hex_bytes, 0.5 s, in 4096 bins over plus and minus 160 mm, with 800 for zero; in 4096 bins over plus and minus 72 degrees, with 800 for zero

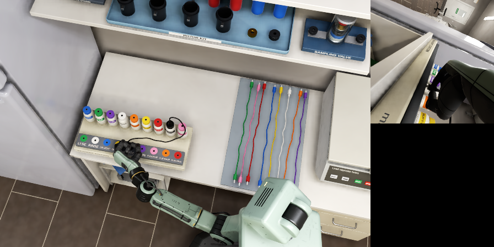R -268 1695 678, 16 23 96, -98 -9 19, 0, tips 22 41 127, 25 67 129, 8 54 76, -14 51 67. Base. Camera 2530, -2 91 41, 100 2 0

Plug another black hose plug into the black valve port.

8AC7D7829801802823FFF7EC7F97FC7FE7F87F2800800800800800800800800800
